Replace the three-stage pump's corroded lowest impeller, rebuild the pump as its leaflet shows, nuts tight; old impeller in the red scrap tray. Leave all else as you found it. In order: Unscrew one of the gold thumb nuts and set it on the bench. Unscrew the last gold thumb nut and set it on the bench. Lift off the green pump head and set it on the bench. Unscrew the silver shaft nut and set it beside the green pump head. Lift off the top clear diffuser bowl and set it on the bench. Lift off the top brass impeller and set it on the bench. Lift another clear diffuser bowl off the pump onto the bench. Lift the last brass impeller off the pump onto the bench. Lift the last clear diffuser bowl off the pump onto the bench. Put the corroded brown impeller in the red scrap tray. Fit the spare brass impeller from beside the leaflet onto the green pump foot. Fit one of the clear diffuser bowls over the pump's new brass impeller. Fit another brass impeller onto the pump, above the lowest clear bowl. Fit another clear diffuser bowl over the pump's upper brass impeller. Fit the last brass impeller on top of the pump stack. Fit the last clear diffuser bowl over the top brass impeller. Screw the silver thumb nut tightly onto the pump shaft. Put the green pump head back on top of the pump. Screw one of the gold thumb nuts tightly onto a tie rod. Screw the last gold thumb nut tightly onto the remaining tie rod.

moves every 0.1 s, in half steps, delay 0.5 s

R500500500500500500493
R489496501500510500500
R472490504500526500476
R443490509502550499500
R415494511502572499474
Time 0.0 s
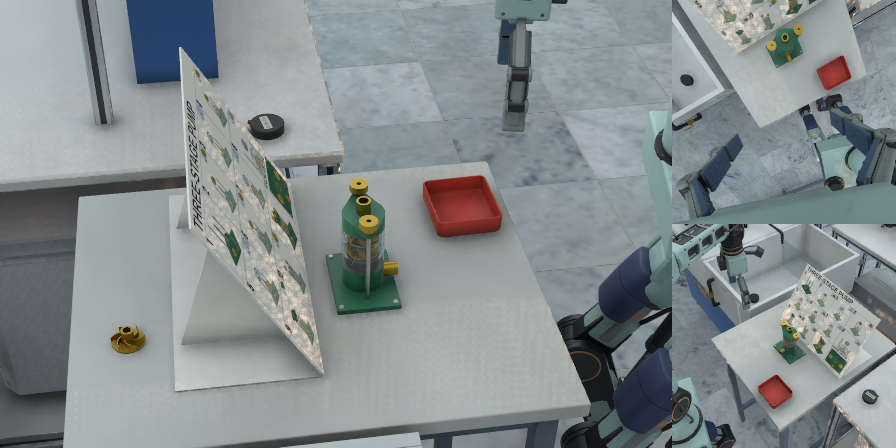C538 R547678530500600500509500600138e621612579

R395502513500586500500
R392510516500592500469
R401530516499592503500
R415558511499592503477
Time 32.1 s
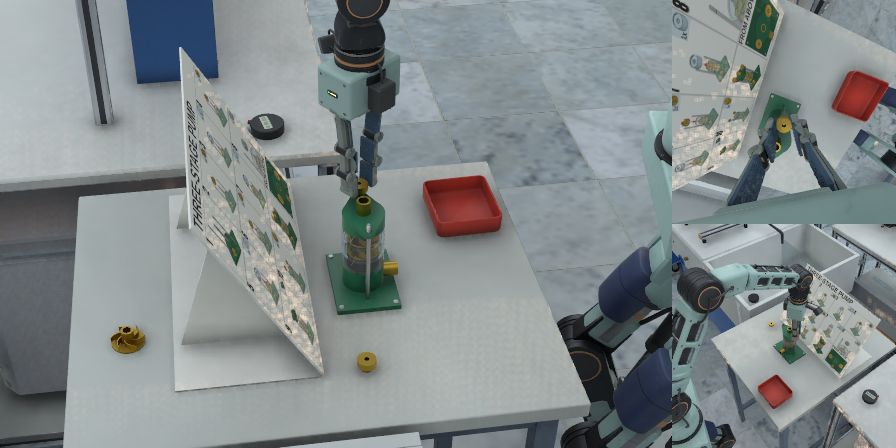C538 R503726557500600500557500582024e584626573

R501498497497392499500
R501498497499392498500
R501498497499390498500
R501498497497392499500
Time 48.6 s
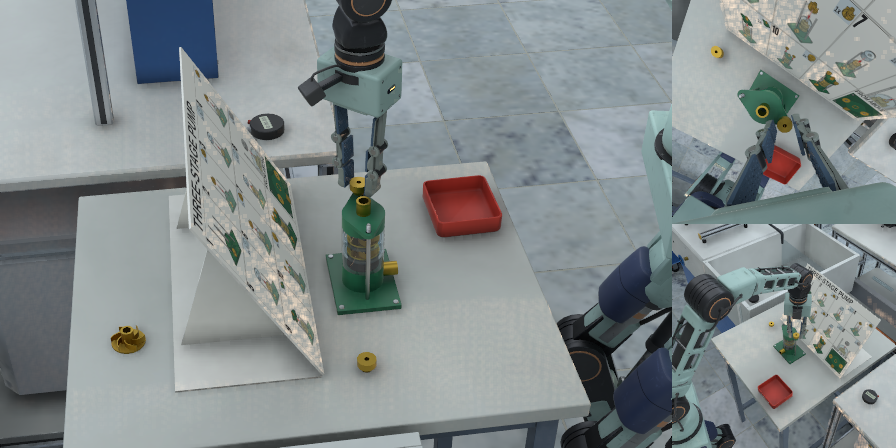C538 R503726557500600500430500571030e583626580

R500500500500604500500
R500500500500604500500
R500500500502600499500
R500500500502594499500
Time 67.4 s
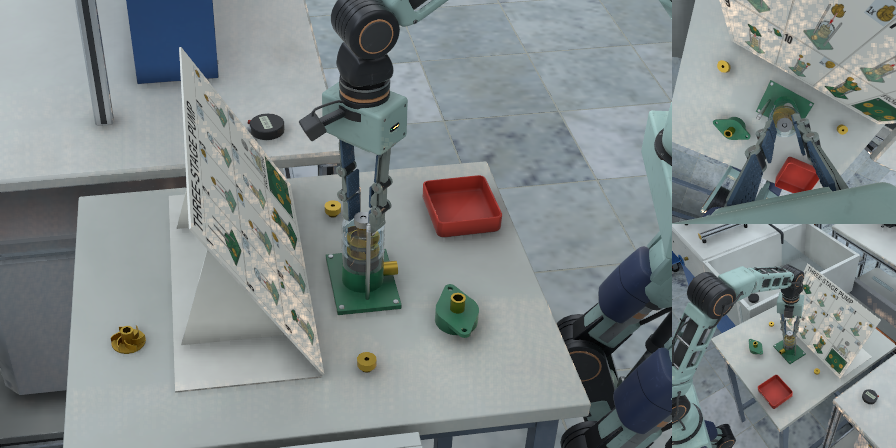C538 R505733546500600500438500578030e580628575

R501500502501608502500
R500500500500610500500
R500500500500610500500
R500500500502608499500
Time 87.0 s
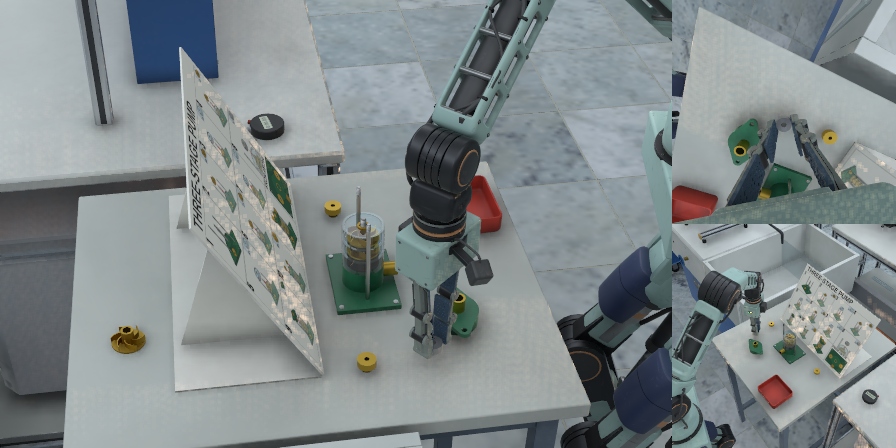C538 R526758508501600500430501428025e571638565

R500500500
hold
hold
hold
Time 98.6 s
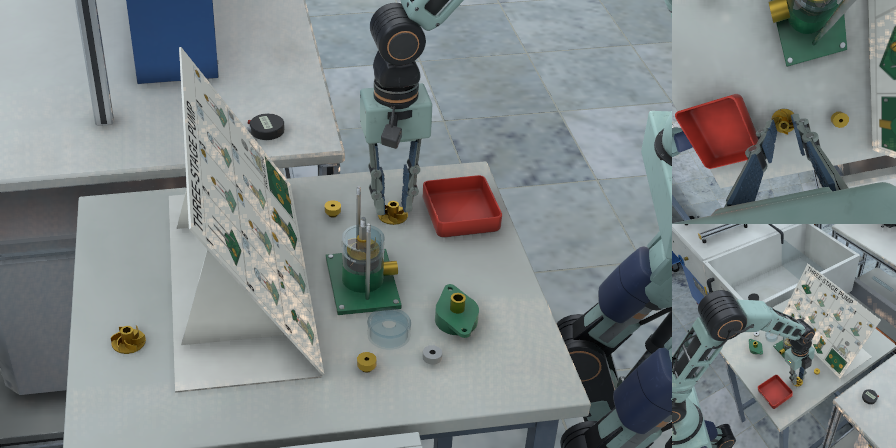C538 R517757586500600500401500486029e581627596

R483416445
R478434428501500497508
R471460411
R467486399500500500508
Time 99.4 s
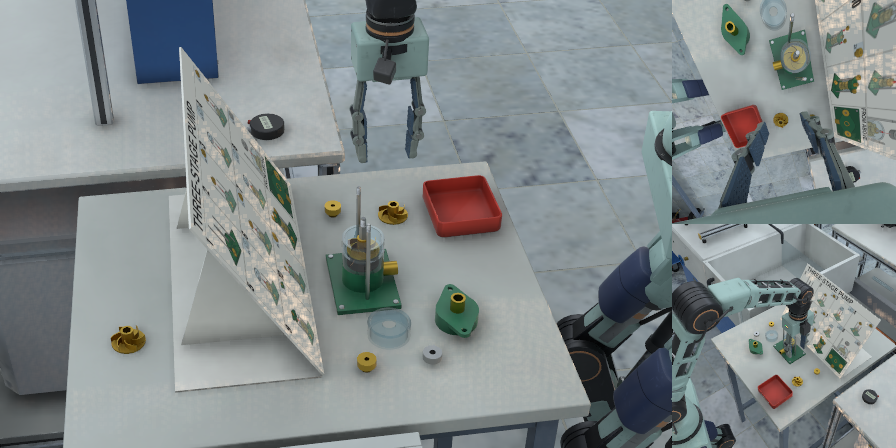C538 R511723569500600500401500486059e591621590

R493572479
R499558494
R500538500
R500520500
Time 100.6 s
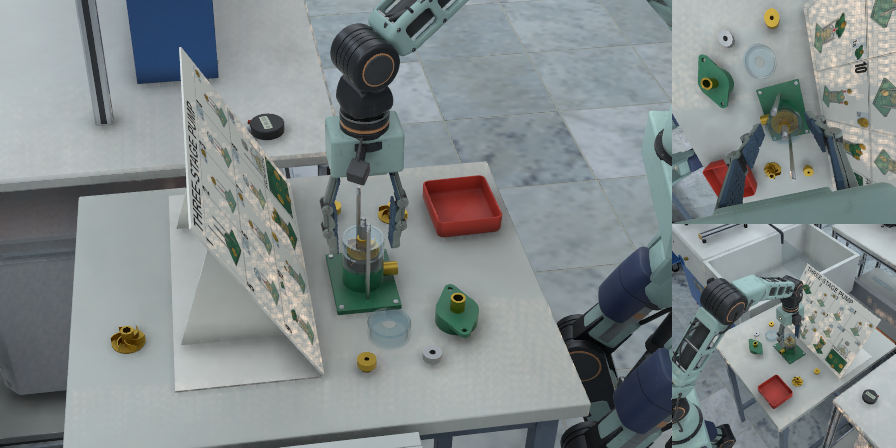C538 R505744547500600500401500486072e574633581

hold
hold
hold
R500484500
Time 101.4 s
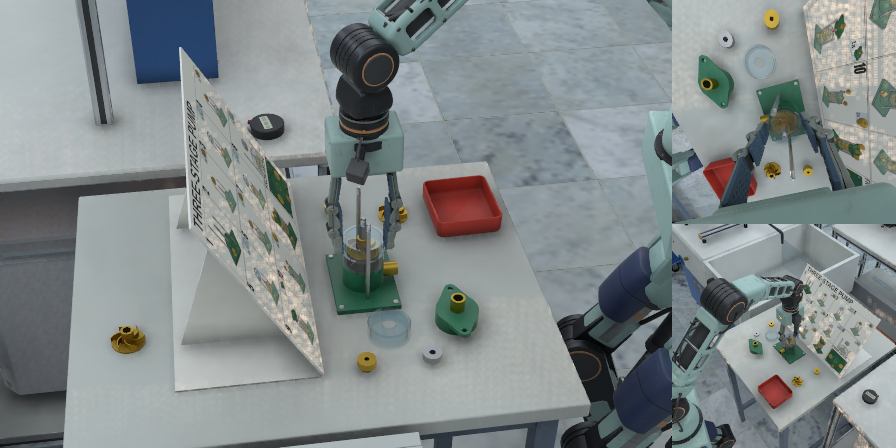C538 R504744546500600500401500486057e574633581

R502426529
R503456563
R503486592
R503526597
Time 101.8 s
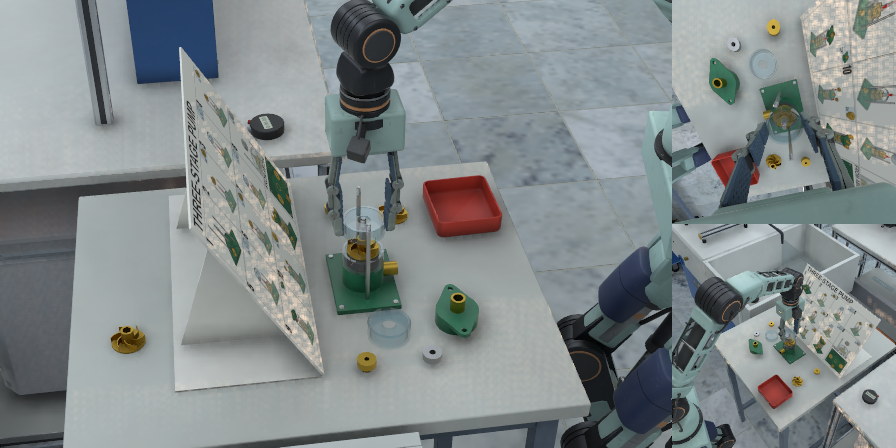C538 R504730547500600500401500486057e579629582

R504556585
R503584555
R500602530
R499608510
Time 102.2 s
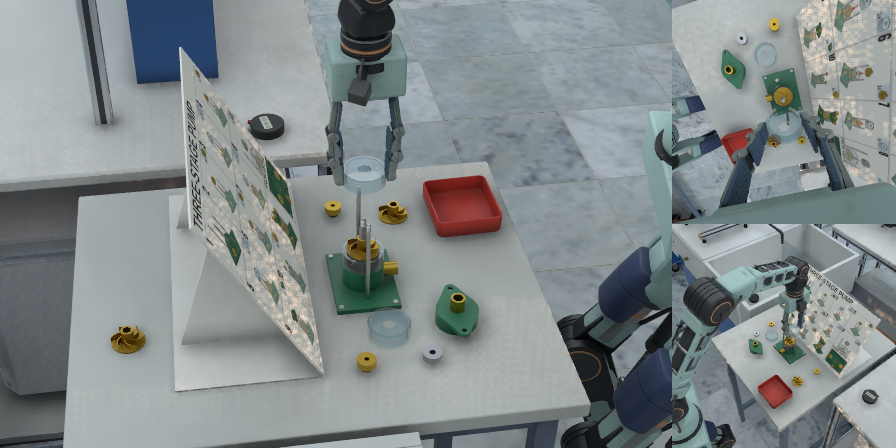C538 R505720559500600500401500486057e585624587

R501602502
R502584499
R500564500
R500544500
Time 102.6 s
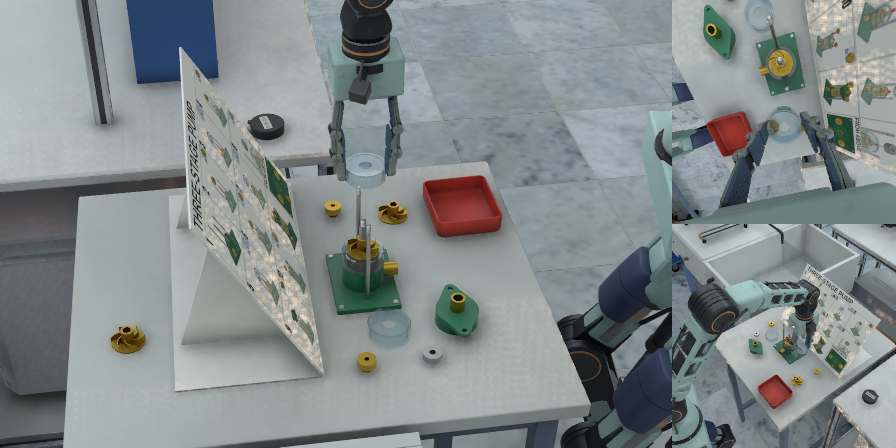C538 R506737573501600500401501486057e581627592

R502526499
R502512499
R500504500498500501514
hold
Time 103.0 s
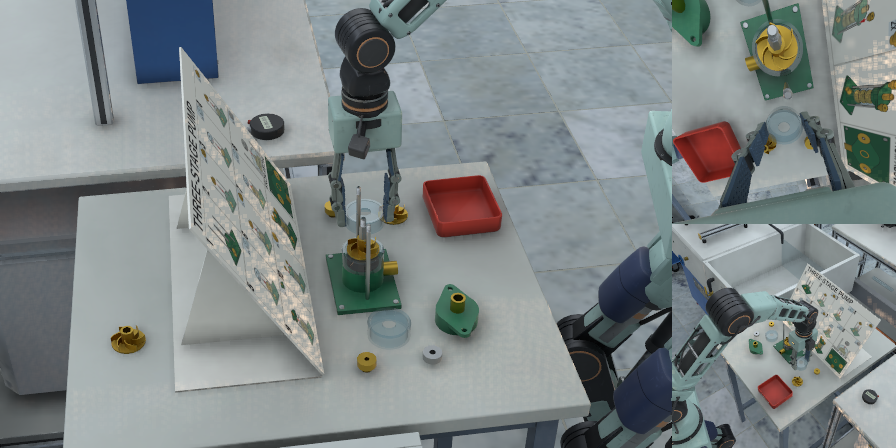C538 R506756573500600501401501486057e573633592

R500502500
hold
hold
hold
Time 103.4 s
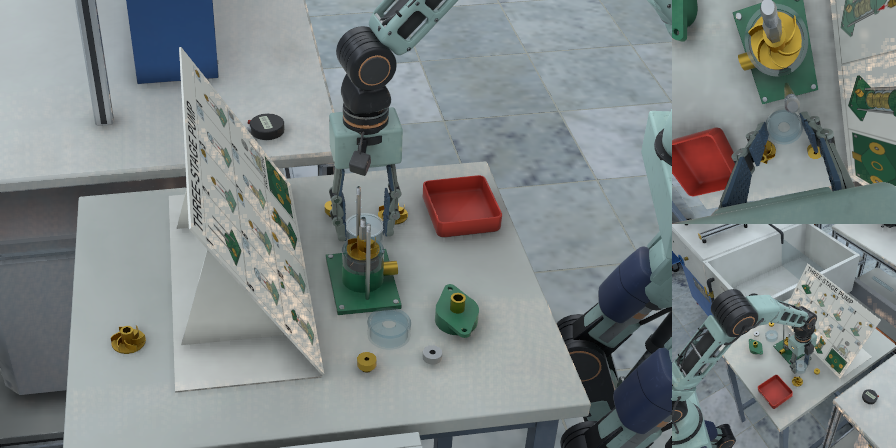C538 R506760573500600500401500486061e572635592

R500482500
R500460500500500500488
R500434496
R499416489500500500478
R499406473
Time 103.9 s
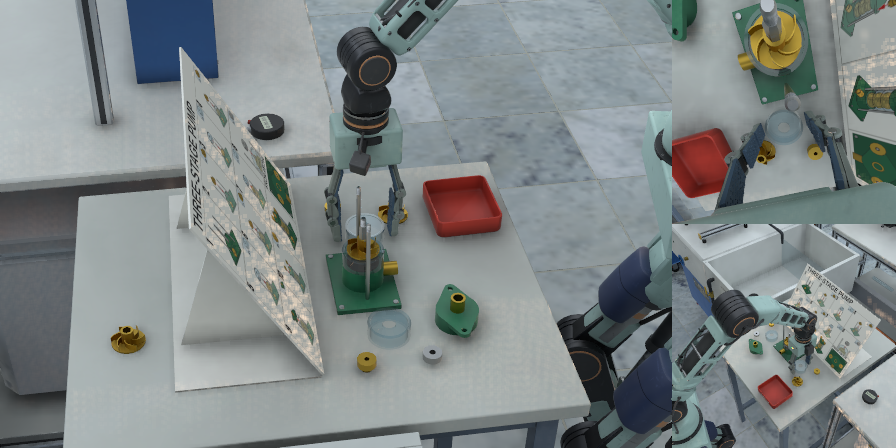C538 R506760573500600500401500486072e572635592

R499414457502500499488
R497442433
R495472413499500498487
R494500412
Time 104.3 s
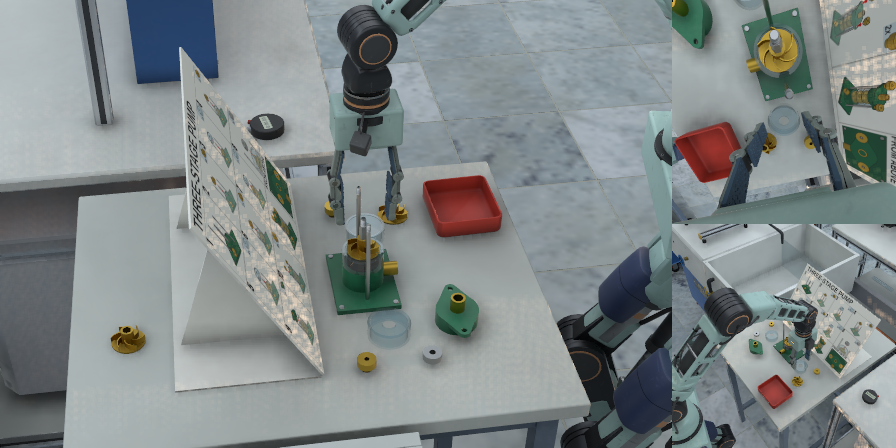C538 R506747572499600500401499486050e578629592

R497518424500500500496
R499532453
R500540479
R498534497
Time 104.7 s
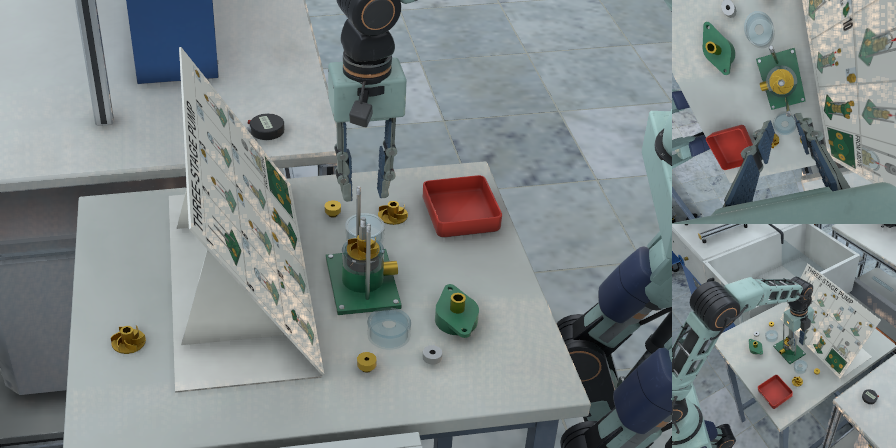C538 R505733558500600500401500486032e581627586

R500522500
hold
hold
R500500500
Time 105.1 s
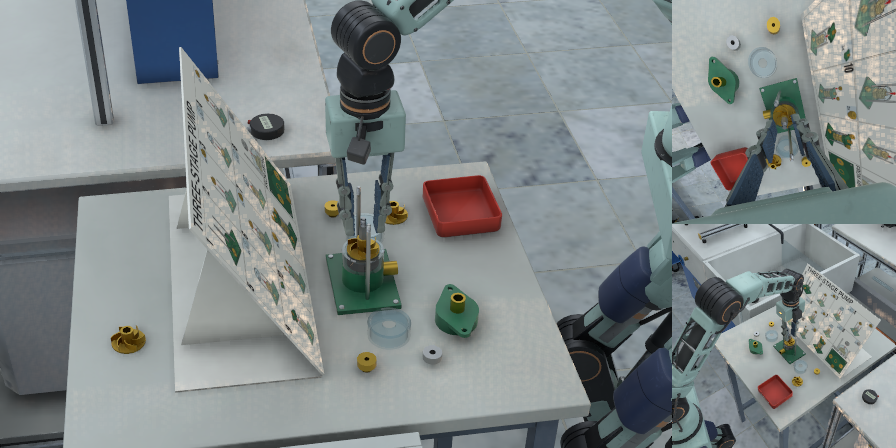C538 R505739546500600500401500486029e576631581

R500500500500500500478
hold
R500500500
hold
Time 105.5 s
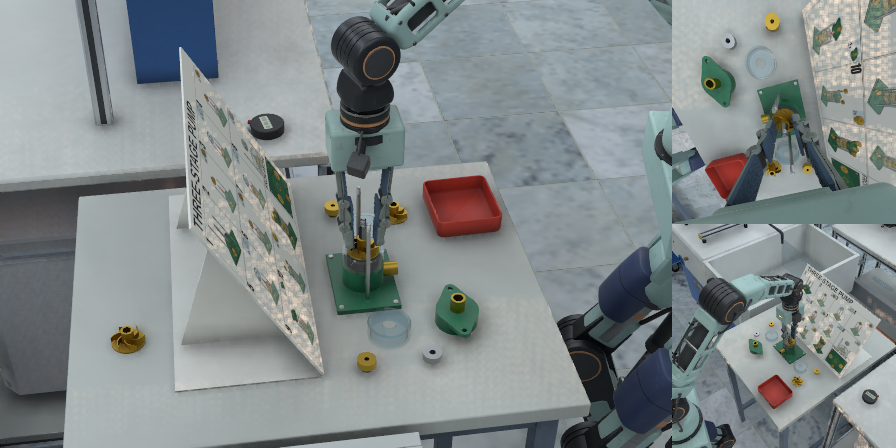C538 R505742546500600500401500486029e575632581

hold
hold
hold
hold
R500486500
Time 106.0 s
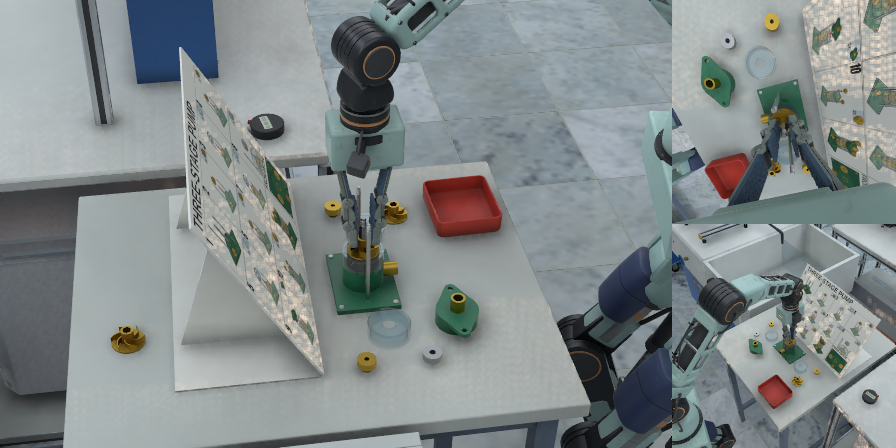C538 R505742546500600500401500486016e575632581

R500468500
R500440500
R500420500
R504416503
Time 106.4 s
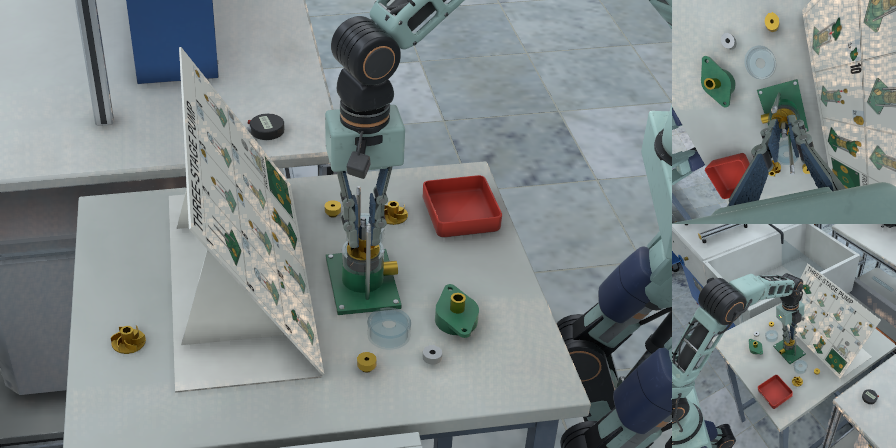C538 R505742546500600500401500486016e575632581

R509424509
R529444527
R550466548
R562492557
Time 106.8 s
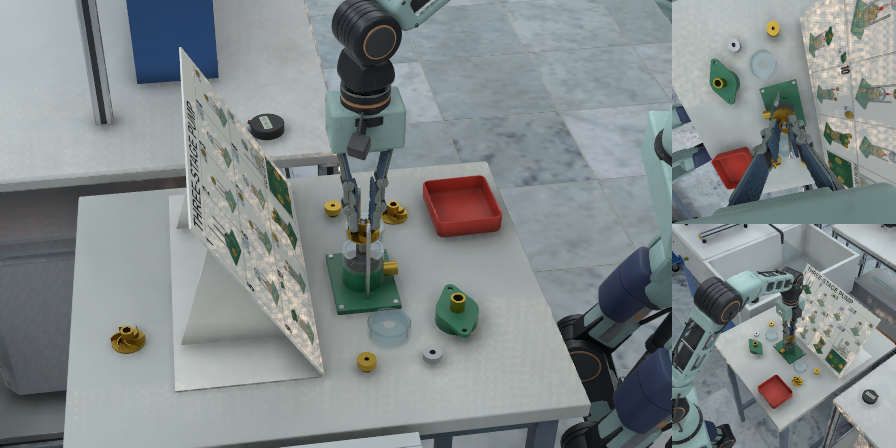C538 R504730546499600500401499486016e579628582

R560516558
R549552546
R537578534
R524596523
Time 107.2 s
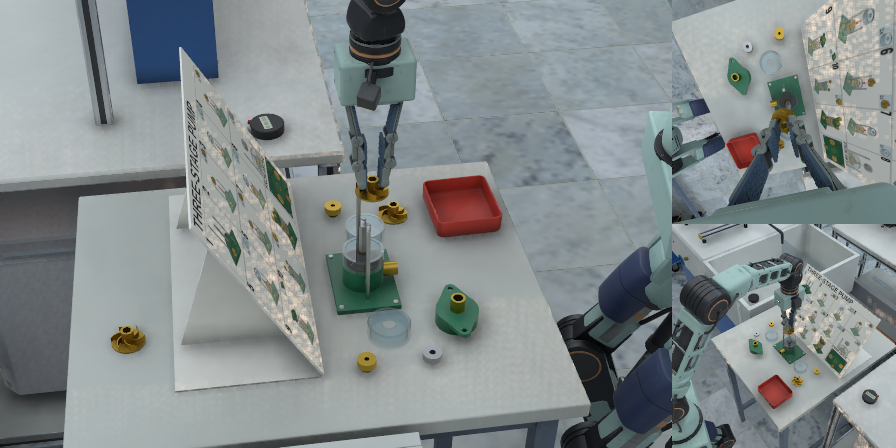C538 R511718552499600500401499486016e589622585

R515596515
R508596507
R505586504
R503570501
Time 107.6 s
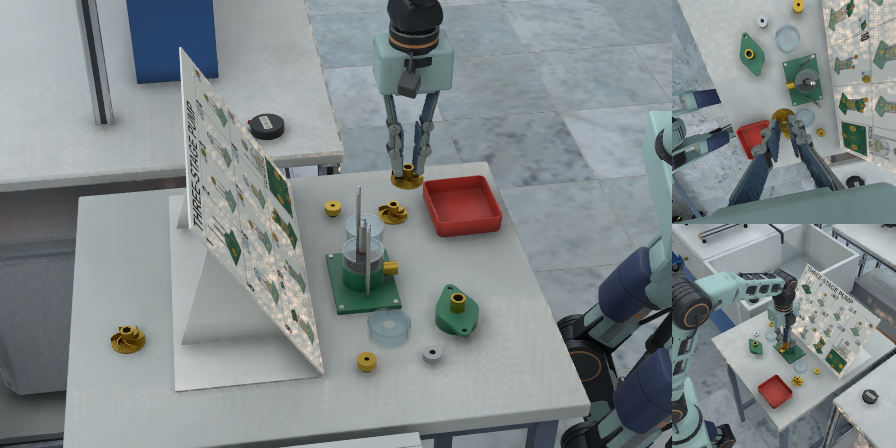C538 R522728563500600500401500486016e597618588

R503554501e472518491
R502534499
R500520500
hold
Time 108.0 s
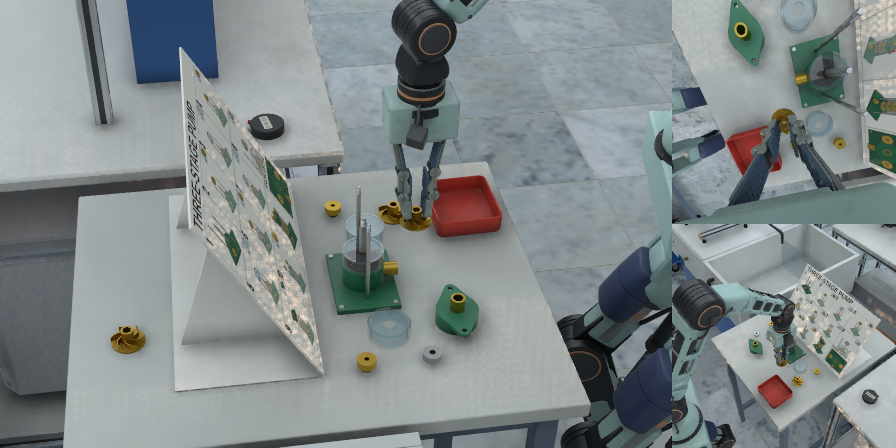C538 R524749565500600500401500486016e588623588

R500504500500500500513
hold
hold
hold
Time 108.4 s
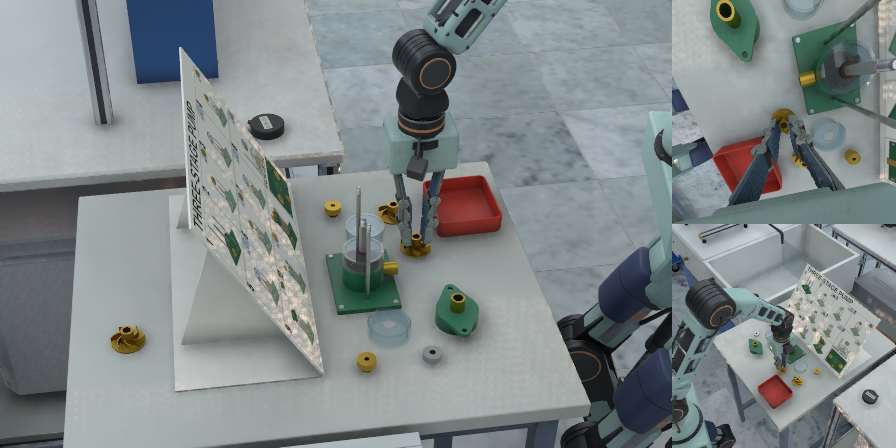C538 R524757565500600500401500486016e583626587

R500500500
hold
hold
R500484500
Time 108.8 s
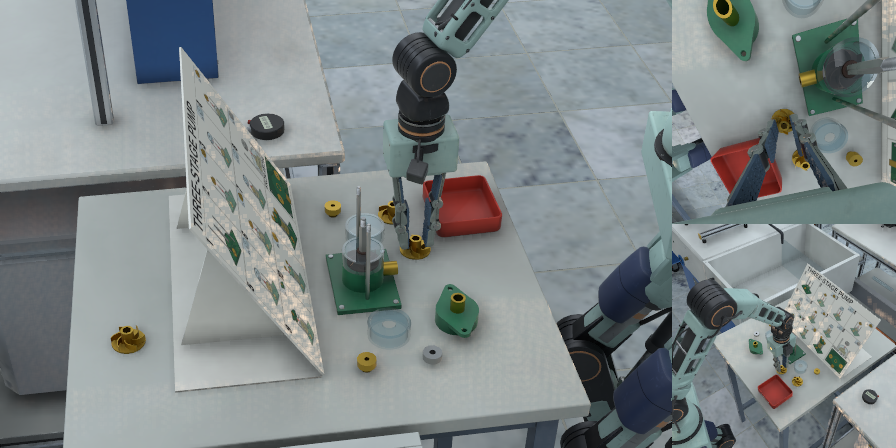C538 R524758565500600500401500486029e583626587

R500462500500500500508
R499436498
R495416496500500500515
R491404491
R484402488501502497507
R473412476
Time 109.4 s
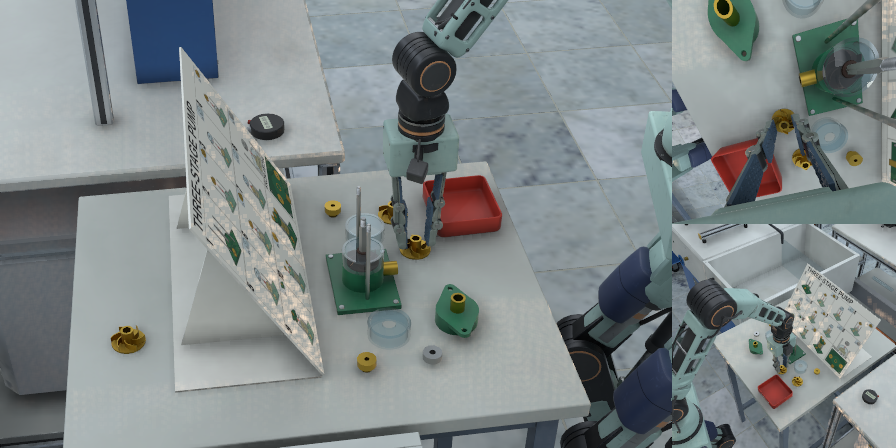C538 R524755565500600500401500486029e585624587

R460426461500500500509
R443458447
R435496440500500500509
R440540446
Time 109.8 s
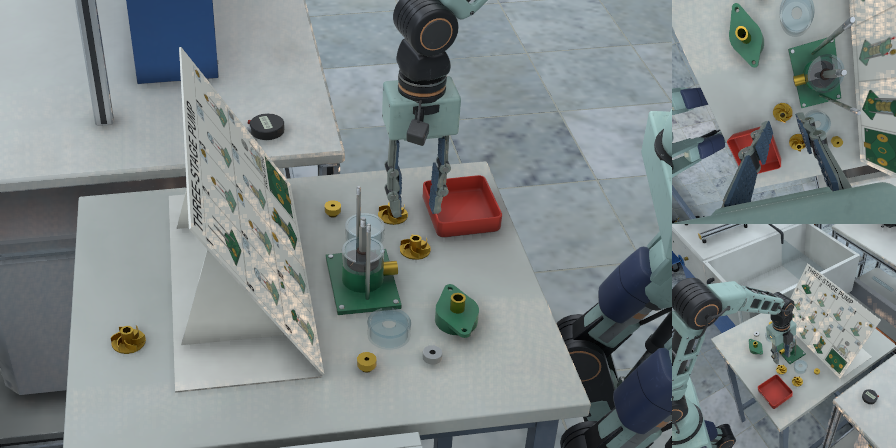C538 R523736564499600500401499486046e595619587

R456570458500500500507
R474584473
R486586487
R495572496
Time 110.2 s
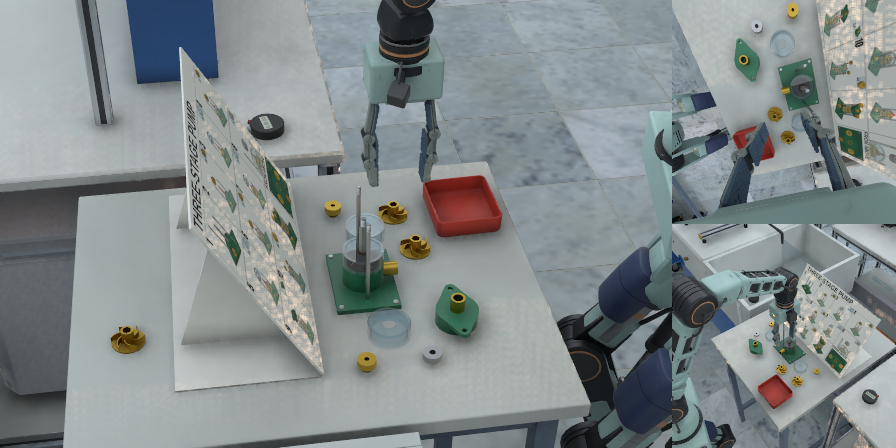C538 R513723555499600500401499486061e588623584

R500554500
R503536501
R500520500
R500510500
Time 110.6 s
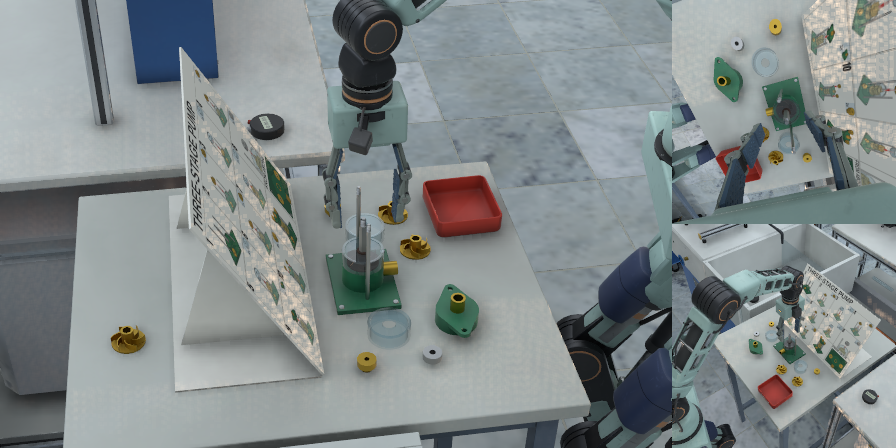C538 R505738547501600501401501486072e576632581

hold
hold
R500500500500500500473
hold
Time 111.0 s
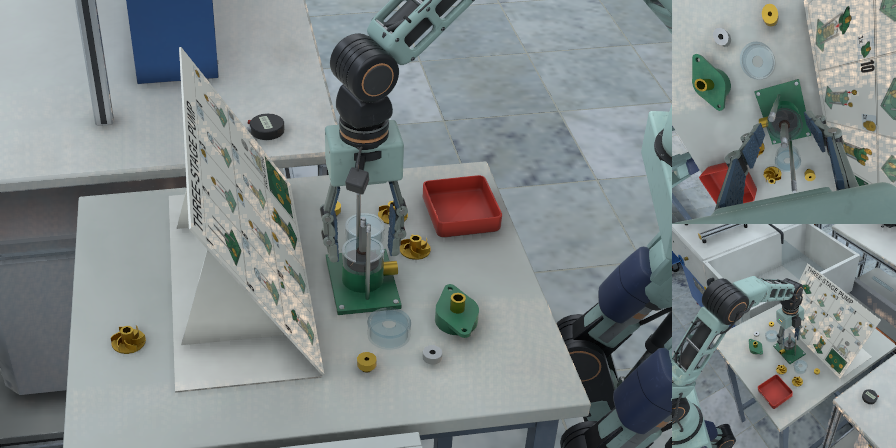C538 R505749546500600500401500487072e573634580

hold
hold
hold
hold
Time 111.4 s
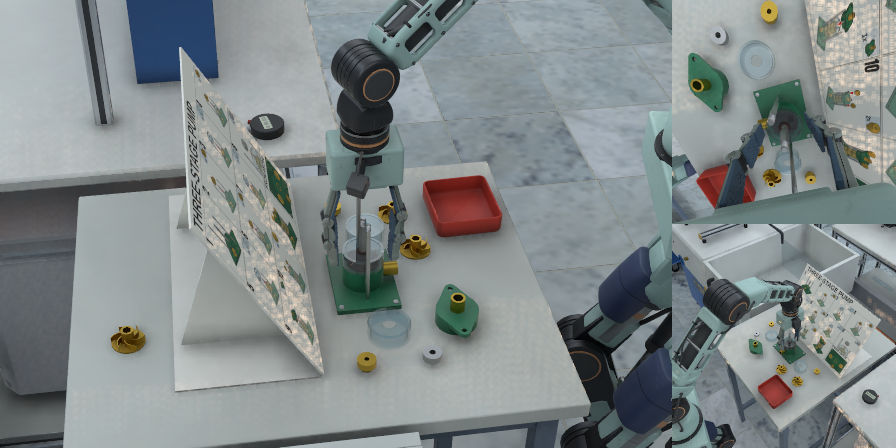C538 R505750546500600500401500487071e573634580

hold
hold
R500486500
R500466500
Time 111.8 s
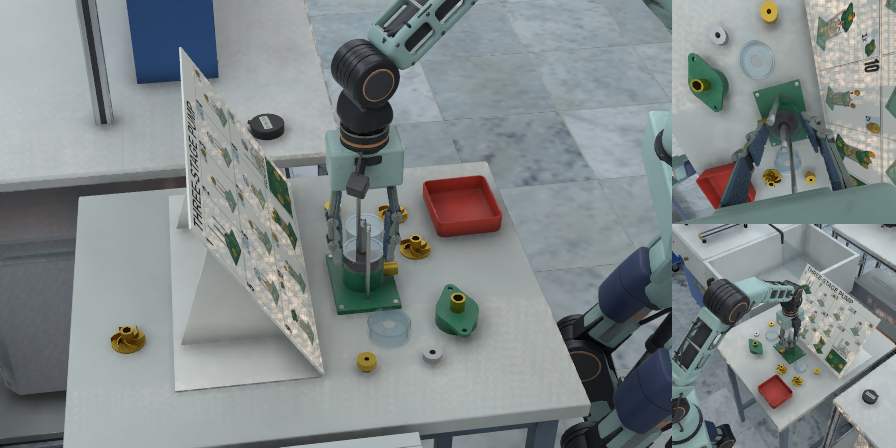C538 R505750546500600500401500487058e572634580

R500438500
R500420500
R505420502
R518434504
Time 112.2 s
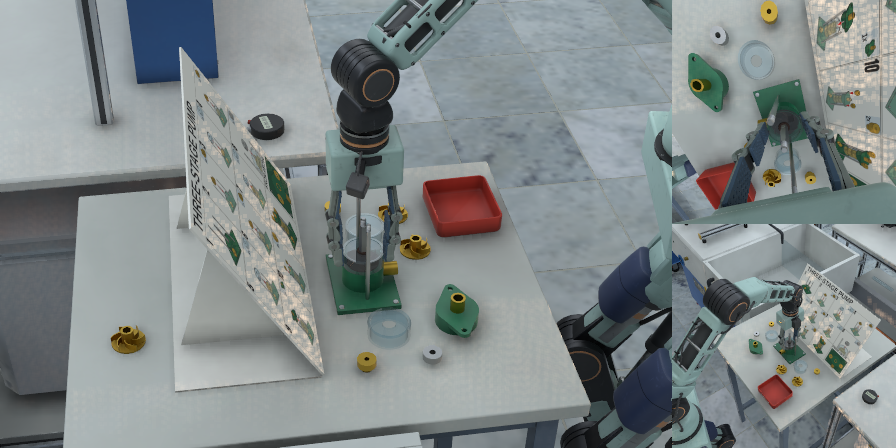C538 R505749546500600500401500486057e573634580

R547456506
R577478510
R592510513
R589538512
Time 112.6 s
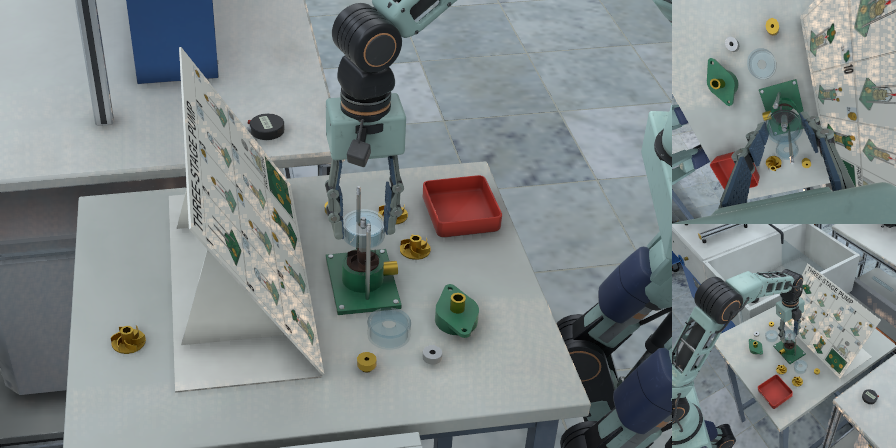C538 R505733546499600500401499486057e579629581

R571564508
R552582508
R532592505
R517588502
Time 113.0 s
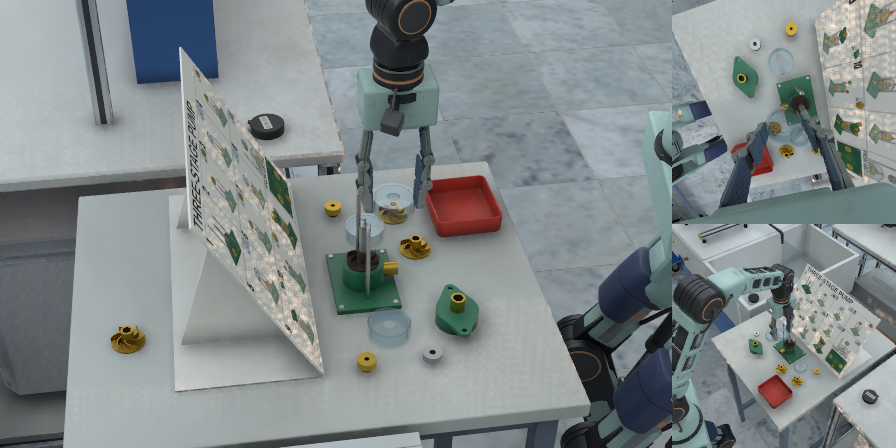C538 R520728548499600500401499486057e592621583

R509572500
R504556500
R500536500500498500500
R500522500
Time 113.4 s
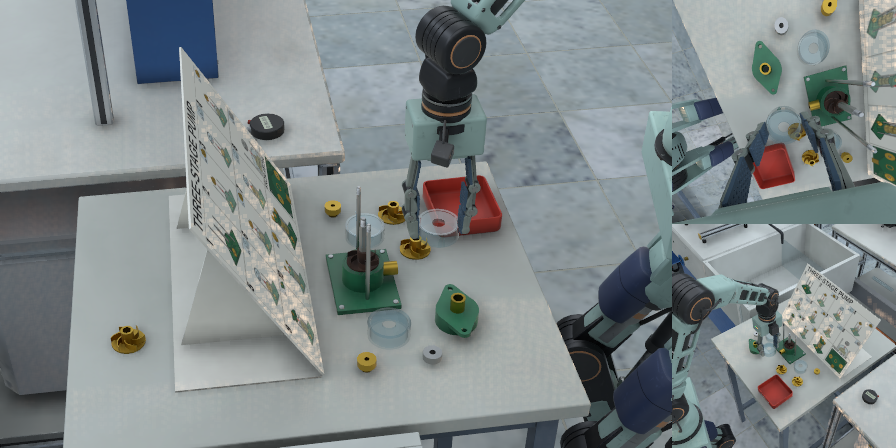C538 R532745550500600500401500487057e593620583

R500510500
R501504502498500501514
hold
hold
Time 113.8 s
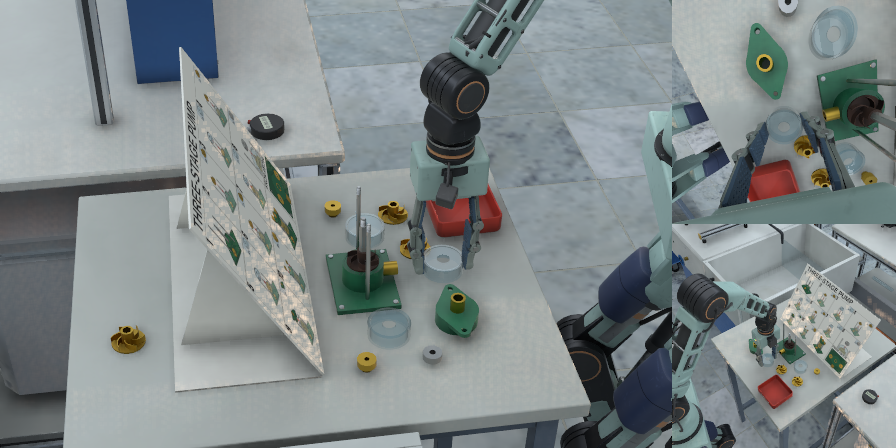C538 R533759550500600500401500486057e585625581

R499500498
hold
hold
hold
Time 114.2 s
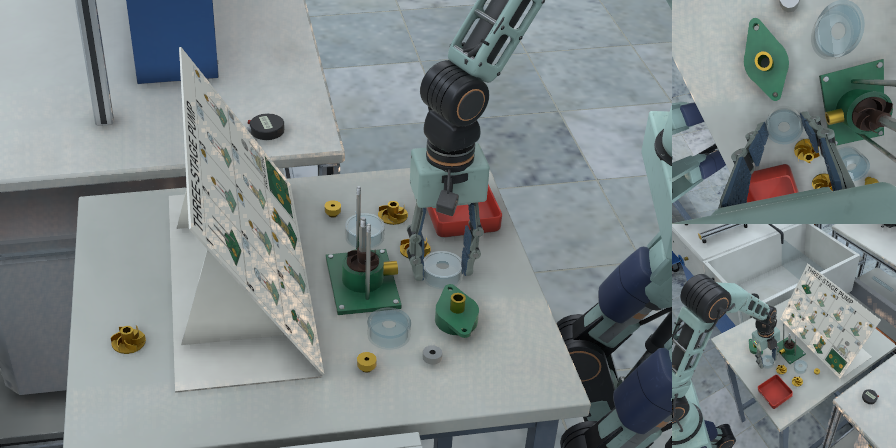C538 R533760550500600500401500486068e584625581

R500480500
R498458501502500499490
R496428500
R490408499500500500482
R476398498
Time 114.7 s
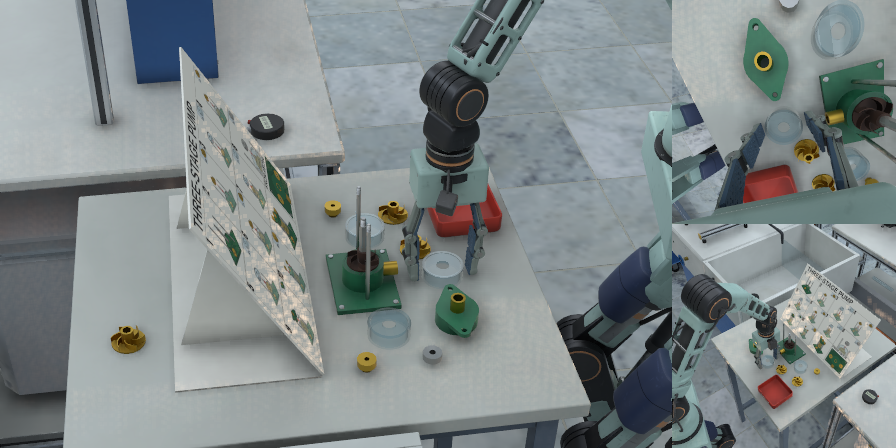C538 R533760550500600499401500486072e584625581

R461402496500500500491
R436418492
R418442488501500497490
R408480487
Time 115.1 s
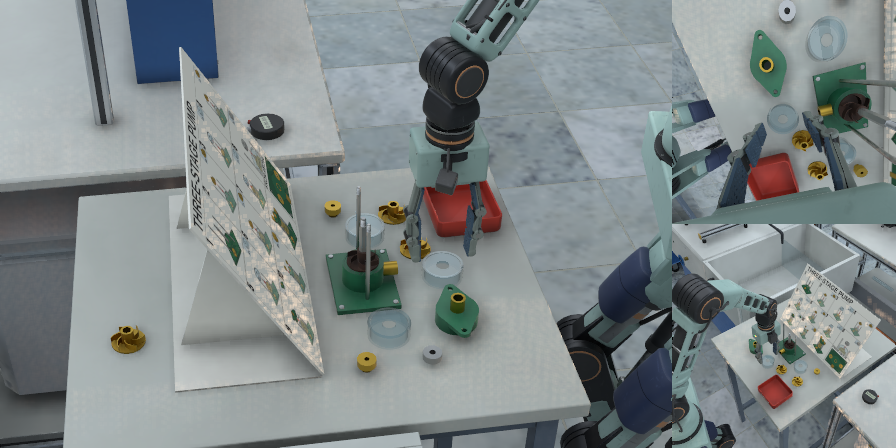C538 R532745550500600500401500486054e593620583

R415520488500500500491
R438556491
R463580495499500503497
R483580498
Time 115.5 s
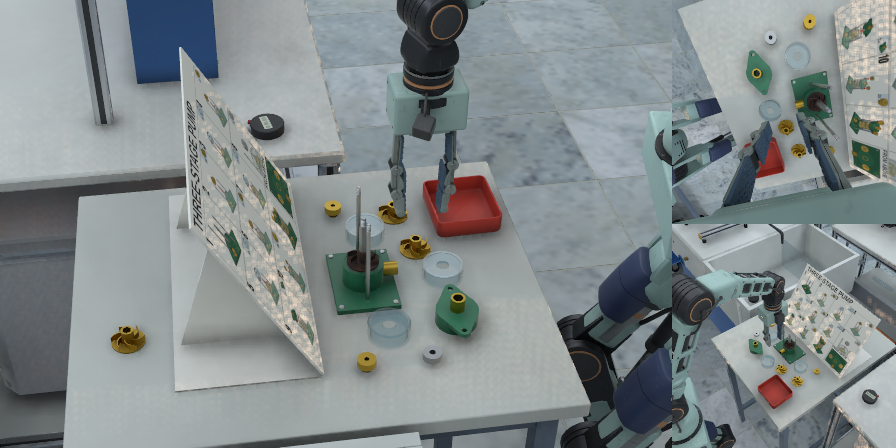C538 R519727548500600500401500486039e591621583

R495564498
R500542500
R500524500
R500510500500500500500
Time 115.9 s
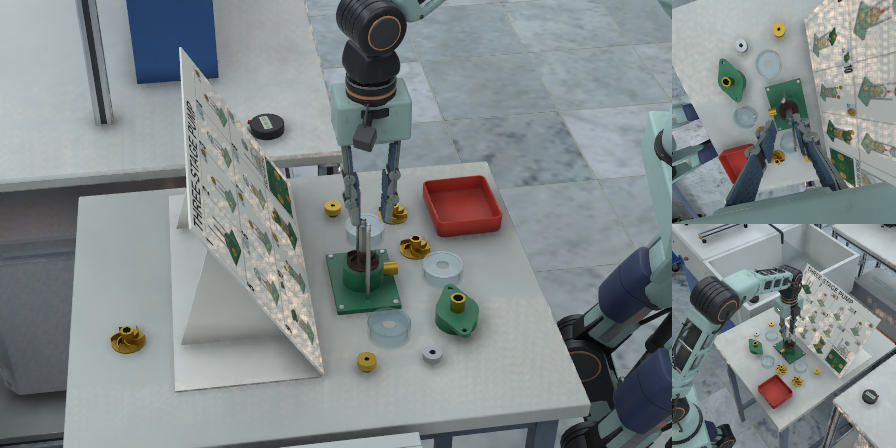C538 R505737546501600500401501486029e577630582

hold
hold
R500500500500500500478
hold
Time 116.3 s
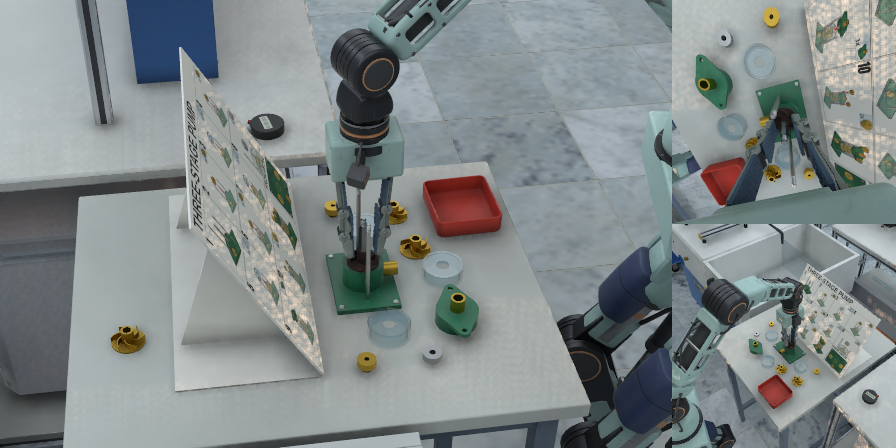C538 R505747546500600500401500486029e573634581

hold
hold
hold
hold
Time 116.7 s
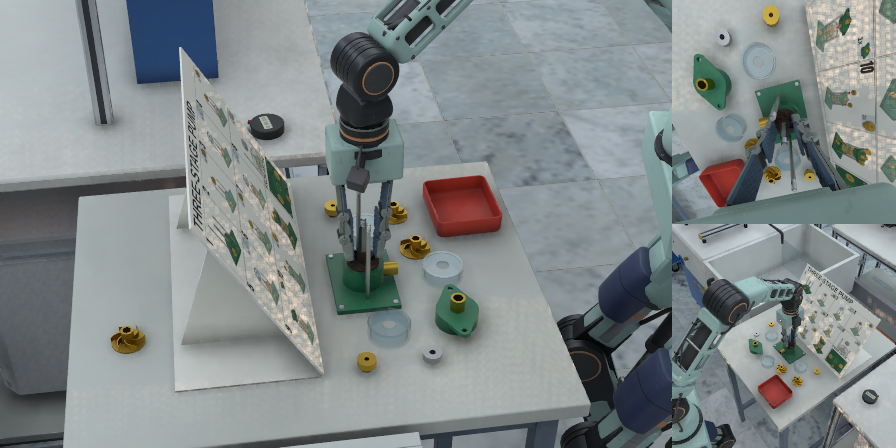C538 R505747546500600500401500486027e573634581

hold
hold
R500486500
R500466500
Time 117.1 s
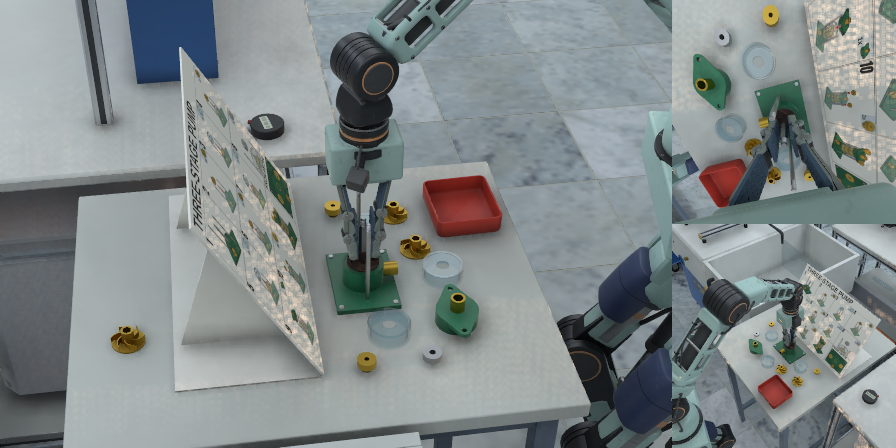C538 R505747546500600500401500486016e573634581

R500438500
R500418500
R501414502
R505424504
R517442518
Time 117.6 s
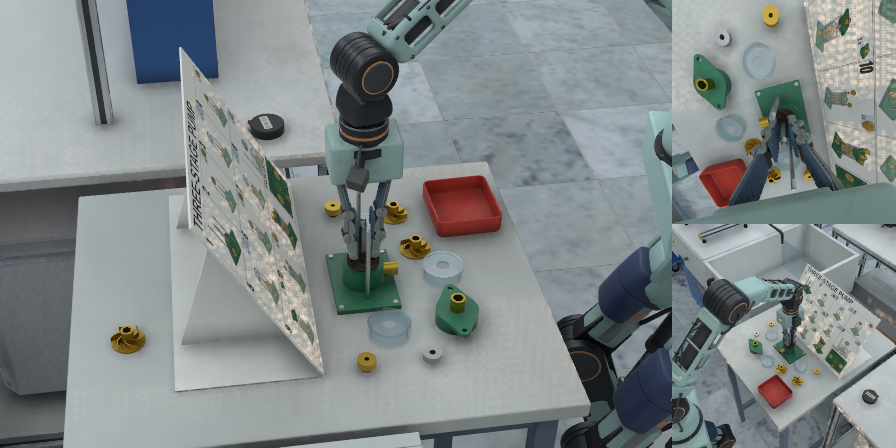C538 R504746546500600500401500486016e574633581

R537458537
R557476557
R570486568
R573494574
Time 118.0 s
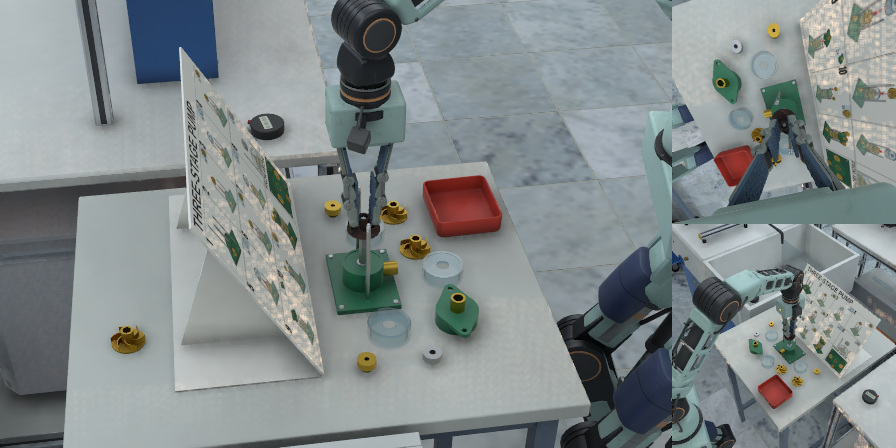C538 R505729547500600500401500486016e581628582

R575498573
R575506573
R573516574
R567534568
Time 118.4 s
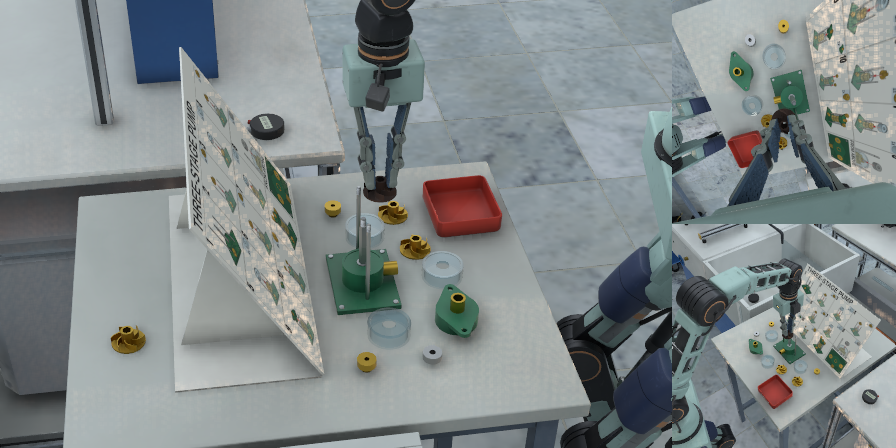C538 R514721556499600499401499486016e594620587

R560552558
R546572545
R531580531
R517576518
